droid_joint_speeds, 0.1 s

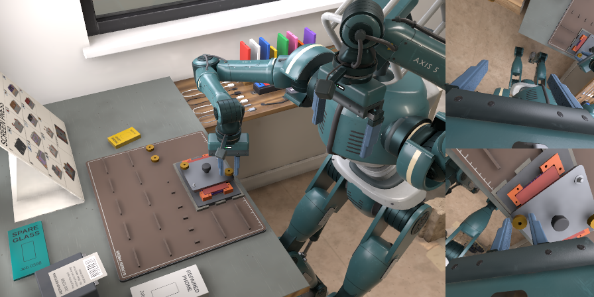R joints 75 55 -73 130 -94 99 -163, 344 -196 64, 0 0 -100, 83 -56 0, 32. L joints 157 32 -113 84 143 -112 51, 348 177 436, 0 0 -100, 0 -100 0, 110. Torso joints 355. Base. Camera 879 600 936, -42 -65 -64, -83 55 -2

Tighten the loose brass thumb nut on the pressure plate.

[-0.01, -0.03, 0.01, -0.03, 0.00, 0.02, 0.39, 0.81, -0.01, 0.00, 0.00, 0.00, 0.00, 0.00, -0.01, 0.00, 0.000, 0.000, 0.000, 0.00]
